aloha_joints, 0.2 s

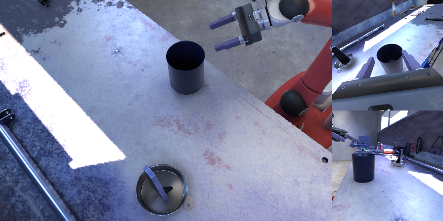R joints 14 -28 -9 88 -21 51 15, 340 -217 1094, 74 -57 -34, -61 -79 0, 77. Torso joints 178. Camera 851 208 1823, -28 -41 -87, -73 68 -9
[0.236, -0.491, -0.160, 1.537, -0.373, 0.898, 0.262, 0.70, 0.178]

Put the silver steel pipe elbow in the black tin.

[0.236, -0.489, -0.160, 1.539, -0.373, 0.895, 0.263, 0.70, 0.178]
